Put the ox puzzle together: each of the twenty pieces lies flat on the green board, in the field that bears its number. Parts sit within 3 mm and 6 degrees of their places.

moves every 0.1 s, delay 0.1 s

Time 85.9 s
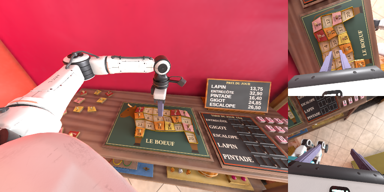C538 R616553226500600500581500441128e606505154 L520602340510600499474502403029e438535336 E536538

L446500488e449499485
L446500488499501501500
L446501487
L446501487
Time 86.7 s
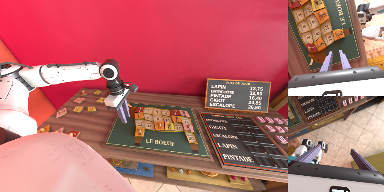C538 R616553226500600500581500441128e606505154 L476602330510600498473501404029e394539314 E536538

L446500488499501501500
L446500487e469510444
L447500487e475512442
L447502488e480511440
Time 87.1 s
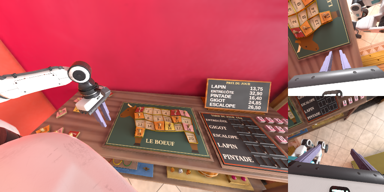C538 R616553226500600500581500441128e606506154 L453602324509600498472500404029e377542291 E536538

L447504488e487510442
L447506488500501501500
L448508489
L455509490
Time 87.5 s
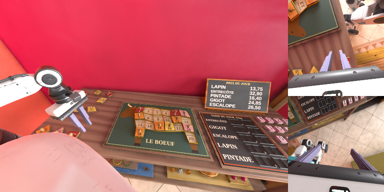C538 R616553226500600500581500441128e606506154 L430603319509600498471500404029e371547264 E536538

L464509491e502502468
L476507494e503503483
L485505497
hold
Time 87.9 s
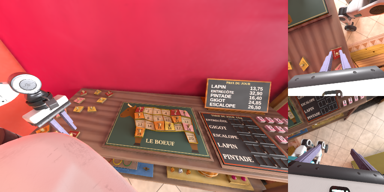C538 R616553226500600500581500441128e606505154 L411607314509600498471500404029e371548249 E536538

L498500500
hold
L500500500
L500501500
L500505501499500500500
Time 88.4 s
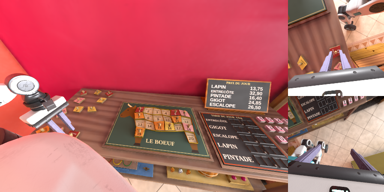C538 R616553226500600500581500441128e606505154 L409608314509600498471500404029e372548248 E536538

L500509501
L500512501
L500511500
L500508500
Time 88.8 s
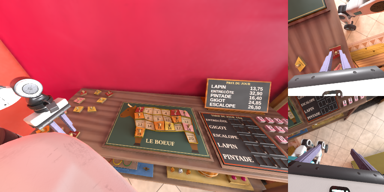C538 R616553226500600500581500441128e606505154 L409612314509600497471499404029e371548249 E536538

L500505500
hold
hold
L500500500500500500472
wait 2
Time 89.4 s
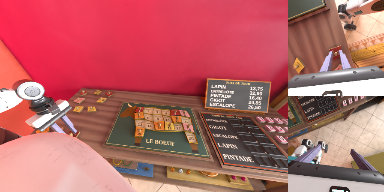C538 R616553226500600500581500441128e606505154 L409613314509600497471499404029e372548248 E536538

hold
hold
hold
hold
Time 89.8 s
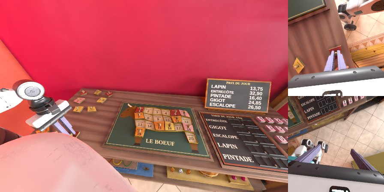C538 R616553226500600500581500441128e606505154 L409614314509600497471499404011e372548248 E536538

hold
L500494500
L501486500e500502501
L505478501e499500505
L512473502e498497511
